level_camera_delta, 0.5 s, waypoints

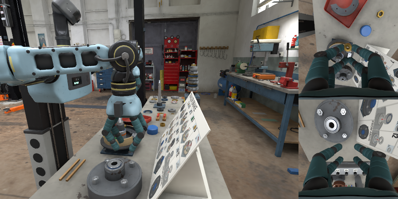R -63 217 383, 0 100 1, 99 0 -16, 27, tips 19 -21 131, 19 22 131, -19 21 131, -19 -21 131. L -90 170 816, 0 100 1, 100 0 5, 13, tips 19 14 130, 19 -16 131, -19 -5 130, -19 5 130. Base. Camera 1258, 0 25 97, 100 1 0

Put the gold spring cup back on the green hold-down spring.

R500500499499500500499t500500500i500500500m500500500r500501500 L450555341499519500487t500487495i500519492m500517490r500483490 B500500500
